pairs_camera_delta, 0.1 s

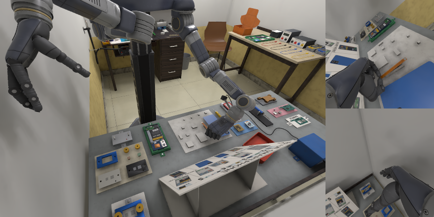R -217 -45 315, 53 75 40, -55 67 -50, 96, tips 15 -12 123, 21 106 124, 4 106 125, -13 107 122, -28 104 102. L 267 146 780, 3 72 69, 93 -27 24, 0, tips 18 -36 106, 19 -55 107, 7 -44 68, -10 -40 60, -21 -39 54. Base. Camera 654, 1 -73 -68

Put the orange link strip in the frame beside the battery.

R: position x=+0 y=+0 z=+0 | L: position x=+0 y=+0 z=+0 thumb thumb_x=+1 thumb_y=-2 thumb_z=-2 index index_x=+0 index_y=+2 index_z=-2 middle middle_x=+0 middle_y=+0 middle_z=-3 ring ring_x=+0 ring_y=+0 ring_z=-2 little little_x=+0 little_y=-1 little_z=-2 | base forward=+0 left=+0 turn_left=+0.0
